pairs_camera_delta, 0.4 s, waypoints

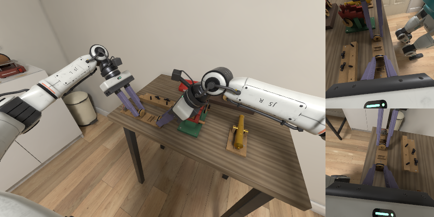R -1 45 508, -53 44 73, 48 -55 68, 30. L -103 10 552, 53 80 27, -48 55 -68, 30. Base. Head 22 39. Camera 385, 0 -78 -63

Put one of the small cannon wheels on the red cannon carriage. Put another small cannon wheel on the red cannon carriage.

R: position x=+6 y=-18 z=-16 grip=-30 | L: position x=+8 y=-14 z=-13 grip=-30 | base forward=+0 left=+0 turn_left=+0.0 | head pan=+0.1 tilt=+0.0
